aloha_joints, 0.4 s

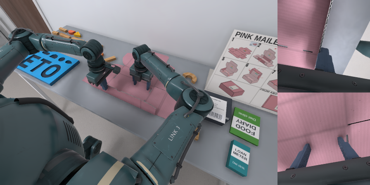R joints 81 18 -87 77 81 -88 60, 519 -56 775, 1 0 -100, -2 -100 0, 69. L joints 87 31 -88 113 89 -92 -9, 386 81 826, -1 0 -100, -100 0 1, 0. Torso joints 262. Base. Camera 114 -257 1303, 53 29 -80, 46 -89 -1
[1.523, 0.548, -1.531, 1.967, 1.551, -1.607, -0.154, 0.00, 1.418, 0.306, -1.518, 1.344, 1.417, -1.540, 1.052, 0.63, 0.262, 0.000, 0.000, 0.000]

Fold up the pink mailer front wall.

[1.505, 0.510, -1.578, 1.805, 1.515, -1.555, -0.274, 0.00, 1.402, 0.296, -1.546, 1.327, 1.412, -1.524, 1.045, 0.64, 0.261, 0.000, 0.000, 0.000]
